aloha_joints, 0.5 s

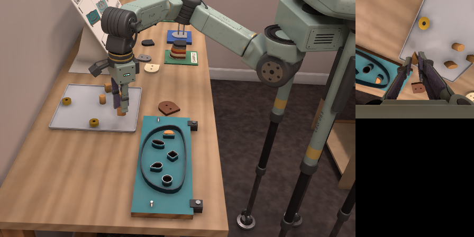R joints 45 106 -78 99 -72 99 41, 713 61 72, 0 0 -100, 29 -96 0, 16. Torso joints 586. Base. Camera 740 936 687, -17 -78 -60, -98 17 6
[0.788, 1.850, -1.359, 1.735, -1.256, 1.722, 0.709, 0.13, 0.586, 0.000, 0.000, 0.000]

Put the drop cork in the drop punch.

[0.595, 1.928, -1.361, 1.743, -1.179, 1.700, 0.981, 0.08, 0.586, 0.000, 0.000, 0.000]
